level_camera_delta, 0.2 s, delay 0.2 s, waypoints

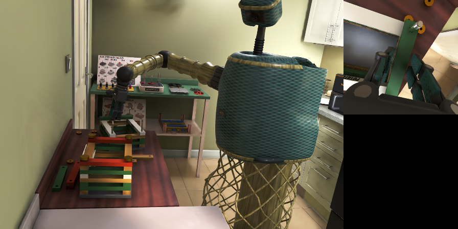R -267 506 1593, -18 98 -2, -40 -6 91, 39. Base. Camera 626, 2 29 96, 100 -9 0

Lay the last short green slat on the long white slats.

R499464493500500500495 B500500500
